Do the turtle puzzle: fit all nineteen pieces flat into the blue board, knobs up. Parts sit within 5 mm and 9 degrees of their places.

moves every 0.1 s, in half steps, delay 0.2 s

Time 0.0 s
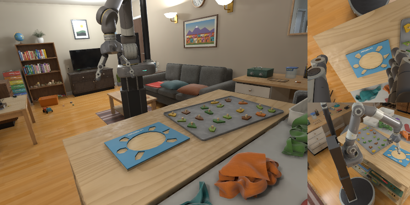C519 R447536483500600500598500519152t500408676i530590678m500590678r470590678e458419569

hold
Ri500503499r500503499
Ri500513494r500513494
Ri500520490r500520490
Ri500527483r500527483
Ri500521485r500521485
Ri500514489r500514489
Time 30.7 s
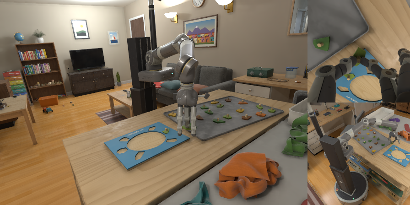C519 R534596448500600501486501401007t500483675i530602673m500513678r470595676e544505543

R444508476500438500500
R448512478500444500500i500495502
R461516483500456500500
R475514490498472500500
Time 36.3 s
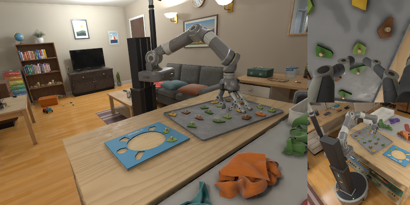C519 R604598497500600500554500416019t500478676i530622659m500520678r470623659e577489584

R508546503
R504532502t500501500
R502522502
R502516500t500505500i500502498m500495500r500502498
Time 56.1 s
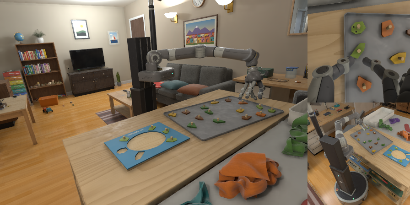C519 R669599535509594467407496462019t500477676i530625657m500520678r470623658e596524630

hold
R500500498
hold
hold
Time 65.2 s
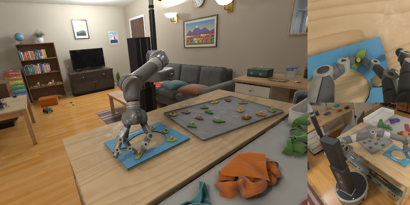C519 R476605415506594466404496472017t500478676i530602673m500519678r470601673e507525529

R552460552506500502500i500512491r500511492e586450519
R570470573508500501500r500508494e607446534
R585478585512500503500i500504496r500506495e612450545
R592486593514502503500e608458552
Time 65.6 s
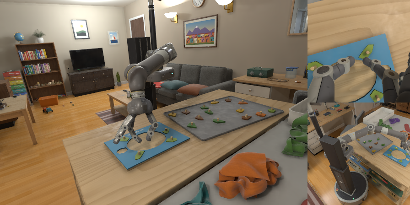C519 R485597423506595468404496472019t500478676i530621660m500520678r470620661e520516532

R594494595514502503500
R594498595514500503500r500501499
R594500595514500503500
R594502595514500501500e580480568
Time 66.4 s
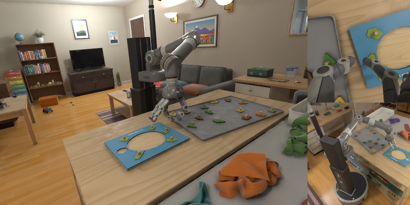C519 R525594465503599484404498473019t500478676i530624657m500520678r470624657e563500559

R592502595514500501500e551488580
R592504595512500503500
R590508591512500503500
R583512584512500501500
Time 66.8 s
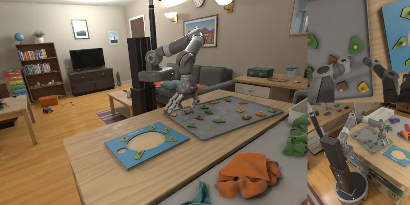C519 R545594486501600492404499474019t500478676i530624657m500520678r470625657e577496577

R563516565510500501500e524506550
R544518543508500501500e517514531
R522514520
R506506506
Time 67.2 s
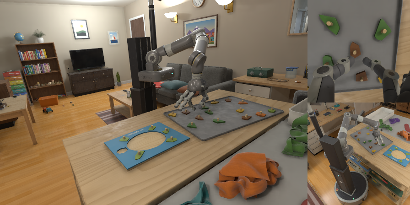C519 R561597503500600498403499474019t500478676i530624657m500520678r470625657e584496593

hold
hold
R502522494
R503542488
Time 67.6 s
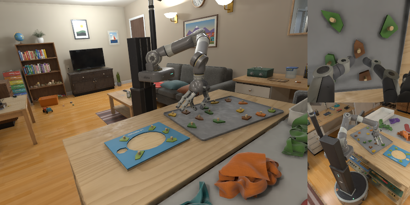C519 R563598504500600500403500474019t500478676i530624657m500520678r470625657e585497595

R503544490
R502534496m500498499
R500522500m500499500
R500516500t500504500m500496500
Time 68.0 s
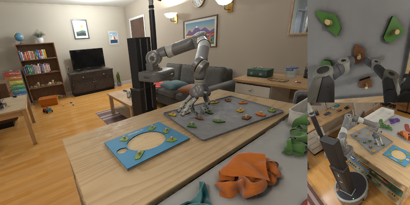C519 R563606502500600500403500474019t500478676i530624657m500520678r470625657e586501592

R500510500m500495500
R500504500t500504500m500495500
Rt500504500m500495500
R500500500t500504500m500498500
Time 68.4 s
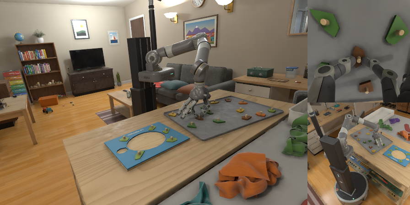C519 R563609502500600500403500474012t500481676i530624657m500516678r470625657e586504591

Rt500502499i500499501m500495498r500499501
Rt500505497i500496504m500490495r500494505
R500500500t500508496i500493506m500485493r500493506
R500486500i500492506r500492506
R496472498t500508497i500492506m500487495r500492506
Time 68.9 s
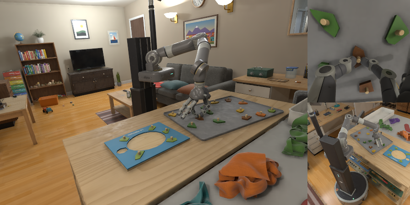C519 R563609502500600500403500474008t500483675i530622659m500513678r470621660e586504591

R481462489500492500500i500492506r500492506
R460458479500482500500t500508497i500492505r500492505e480468478
R431460461500470500500i500492505r500492505e466464453
R404468448502458500500i500492505r500492505e448462428
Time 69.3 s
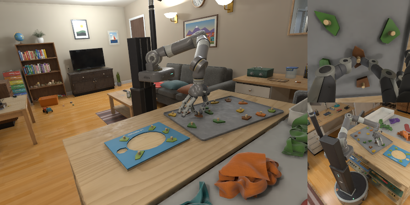C519 R561603501500600500405500469007t500483675i530612667m500513677r470612667e585500591

R387480439502450500500i500492505r500492505e435464415
R382488435500446500500i500492504r500492504e429472411
R380494435500446500500i500492504r500493503e423480412
R378498433500446500500e417488416
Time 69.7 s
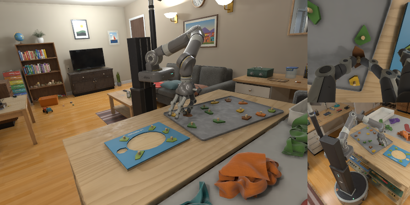C519 R539597489500600501420500440007t500483675i530602673m500513677r470602673e574492577

R378502433500446500500i500496502r500496502e411496419
R380502435498448500500e408500425
R387506439498450500500e410508433
R397510444498454500500e413514441
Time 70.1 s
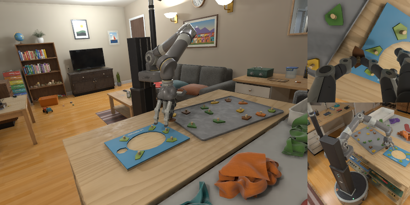C519 R512597474500600501452501412007t500483675i530595676m500513677r470595676e555489557

R422514458498464500500e434516457
R450516474498478500500
R479512488498490500500
hold
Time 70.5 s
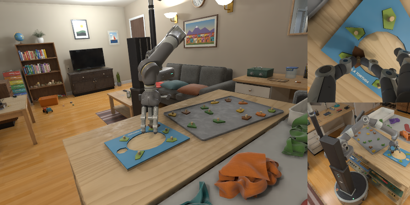C519 R492599463500600501482501402007t500483675i530595676m500513677r470594677e536492544

hold
hold
hold
hold
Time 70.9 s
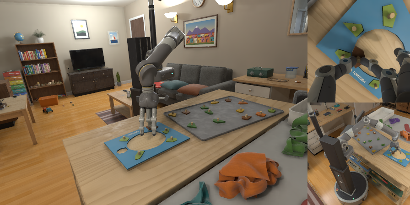C519 R490600462500600500484500401007t500483675i530595676m500513677r470594677e533493542

R500510498
R498522496
R498526496500502500500
R500520498
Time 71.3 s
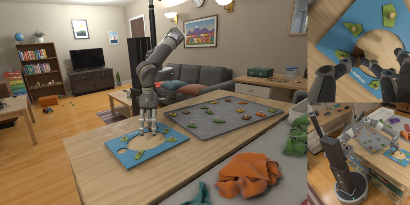C519 R490602462500600500484500401007t500483675i530595676m500513677r470594677e534494542

R502514500
R500510500
R500510502
R500508502
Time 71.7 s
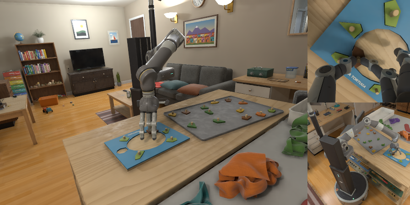C519 R490606462500600500483500401007t500483675i530595676m500513677r470594677e533497541

R500508502
R500506502
hold
R500500502
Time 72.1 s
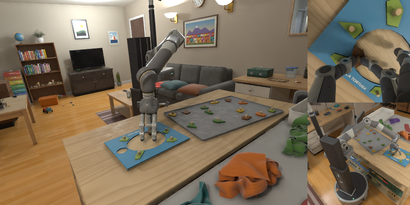C519 R490608462500600500483500401007t500483675i530595676m500513677r470594677e533498540

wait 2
Rt500506498m500490496
R500500500t500502499m500497499
Rt500499500m500501500
Rt500498500m500502500
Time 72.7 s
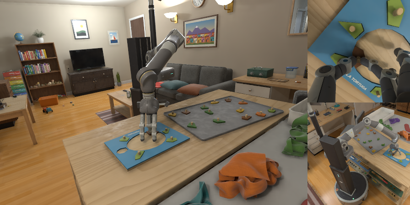C519 R490608462500600500483500401007t500483675i530595676m500513677r470594677e533497540

Rt500498500
hold
R500498500t500497500m500503500
R500482500t500498500
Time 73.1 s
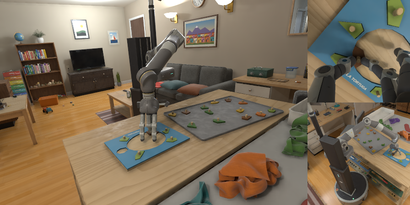C519 R490608462500600500483500401011t500481675i530595676m500515678r470594677e533498540

R502466502t500499500i500510495m500504500r500510495
R519456509i500517491r500517491
R541452517500504500500t500499500i500517490r500517490e534472527
R572458528500508500500i500516489r500516489
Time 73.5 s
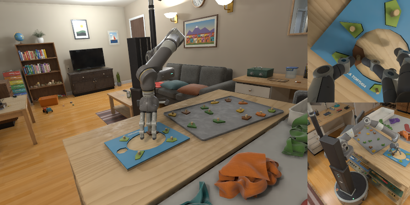C519 R490605462500600500483500401016t500479675i530597675m500518678r470596676e533495541

R600468540500510500500i500514490r500514489
R614480547502512502500i500510492r500511492
R620488551502512502500i500506495r500507495e577486562
R622496550502512500500e573492564
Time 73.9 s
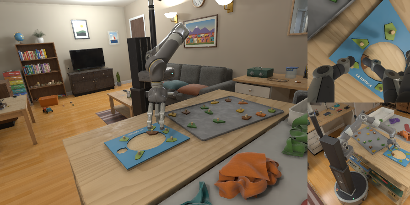C519 R505596468501600499478499402018t500478675i530618662m500520678r470617663e544487551

R624500550502512500500e567496565
R622500550502512500500e563500565
R624500550502512500500e560504567
R622500550502512500500e553508566
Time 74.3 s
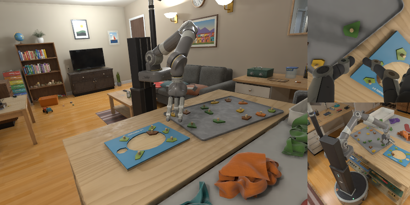C519 R532594479500600499469499405019t500478675i530624657m500520678r470624657e561485565

R622500550500512500500r500500499e549510566
R622500550500512500500e545512565
R622500550502512498500r500502498e541516561
R624500550502512498500r500503497
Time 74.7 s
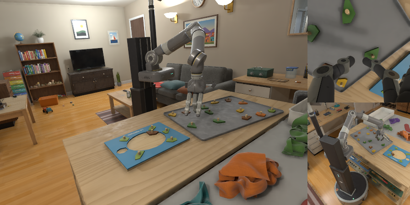C519 R559594491499600500459499409019t500478675i530624657m500520678r470624658e574486581

R622502550500512500500r500503497
R622500550500512500500r500505496
R622500550500512498500r500503497
R622502548500512498500r500505496e528534544
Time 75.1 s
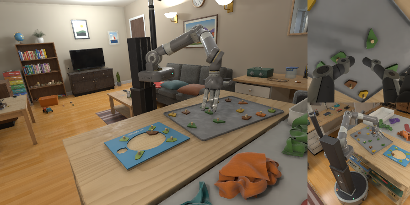C519 R587594502499600500451500413019t500478675i530624657m500520678r470621661e582490594

R622504550500512500500r500504496e525538538
R616510549500512500500e520538528
R604512544502510498500e516538519
R579516532502508498500r500504496
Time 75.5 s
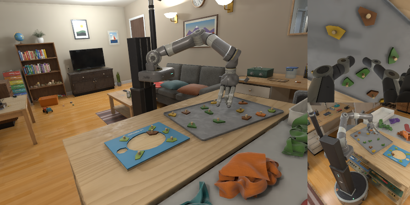C519 R615594513499600500442499418019t500478675i530624657m500520678r470622660e588498604

R552516520500504498500r500503497
R523510508
R504504502
hold
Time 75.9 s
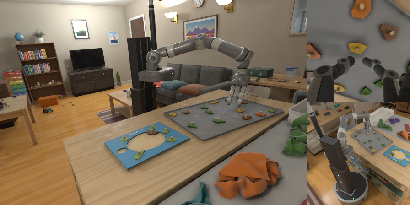C519 R633598521499600500437499422019t500478675i530624657m500520678r470622660e591505607

Rr500503497
R500502500
R504520496
R509540491500502500500r500503497
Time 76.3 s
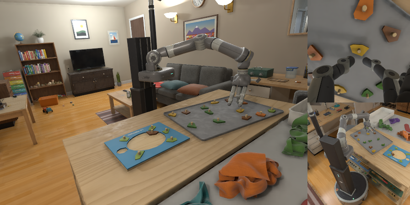C519 R633598521500600500437500422019t500478675i530624657m500520678r470621661e591505607

R507542491
R504534496r500505495
R502522500t500502500i500498501m500496499r500505496
R500516500i500500499m500498500r500506495
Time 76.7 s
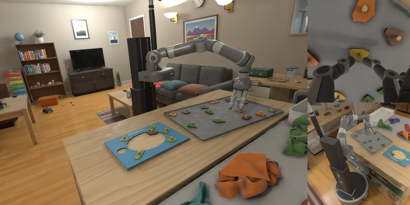C519 R635605520499600500437500422019t500478675i530624657m500520678r470619662e592510604

R498510500t500504501i500501499m500496501
R498504500t500504501m500497501
R500502500t500504500m500496500
Rt500505500m500494500
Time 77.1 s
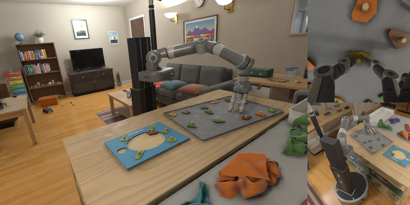C519 R635609520500600500437500423014t500480676i530624657m500517678r470624658e592512604

Rt500506500m500499500
Rt500501500m500498499
R500500500t500504498i500498502m500492497r500499501
R500488498t500507496i500493506m500486494r500495504
R496474498t500509496i500493506m500483493r500491508
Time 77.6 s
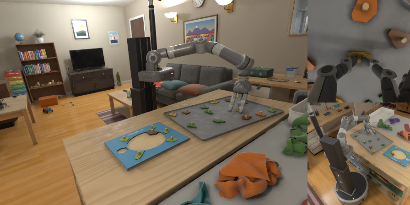C519 R635609520500600500437500422009t500484677i530625657m500516679r470625657e592512604

R481460491500494500500t500509496i500492506e496478504
R463456483500488500500t500509496i500492506r500492506
R435460469500482500500i500492506r500492506
R408468455500476500500i500492505r500492506
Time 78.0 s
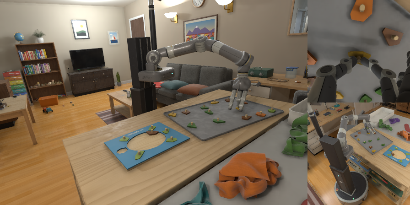C519 R632603518500600500439500420007t500484676i530616664m500514678r470617664e592509604

R393480446502472500500i500492505r500492505
R387488445502470502500i500492505r500497502e475464460
R385494445500468502500i500492505r500499500
R385498445500468500500i500492504r500498501
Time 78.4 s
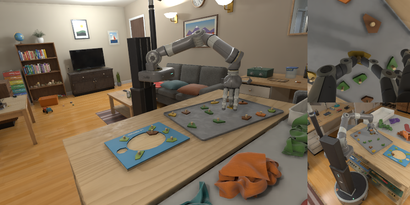C519 R612597508501600500456500410007t500484676i530606670m500514678r470606671e587498600

R385498445500470500500
R383500445500470502500i500496502r500495503e463478445
R385500445500468502500i500497501e461482443
R387500445500468500500e455482439
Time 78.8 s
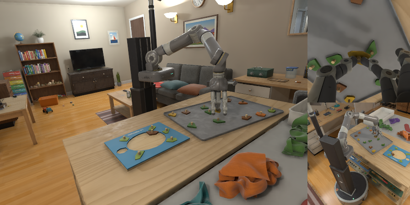C519 R586596496501600500479500402007t500484676i530598675m500514678r470605672e580490588

R383500445500470500500e451484438
R383500445498468502500e447488438
R387498443498468502500e443490438
R387498445500470500500e439496437
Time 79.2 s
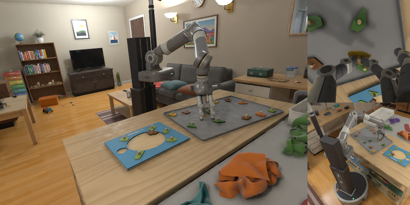C519 R560596484500600500504500400007t500484676i530595676m500514678r470601674e570487575

R385498445500470500500e435500437
R383500445500468500500e431504439
R385502445498468500500e429508439
R387504445498470500500e427514442
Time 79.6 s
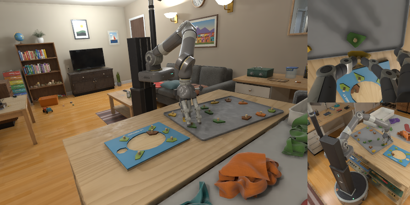C519 R535596471500600501528501404007t500484676i530595676m500514678r470601674e556485560

R392506448500472500500e425520446
R400510454500474500500e430524451
R425514464498480500500
R452518478498486500500
